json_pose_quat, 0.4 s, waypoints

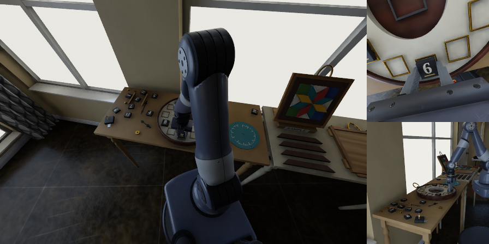R 396 15 54, 1 1 -100, -49 -87 -1, 39. Base. Camera 10 131 734, 56 -18 -81, -30 -95 0
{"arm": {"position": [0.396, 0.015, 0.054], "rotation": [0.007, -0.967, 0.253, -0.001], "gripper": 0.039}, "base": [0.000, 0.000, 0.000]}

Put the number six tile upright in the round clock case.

{"arm": {"position": [0.396, 0.015, 0.047], "rotation": [0.007, -0.968, 0.249, -0.002], "gripper": 0.001}}
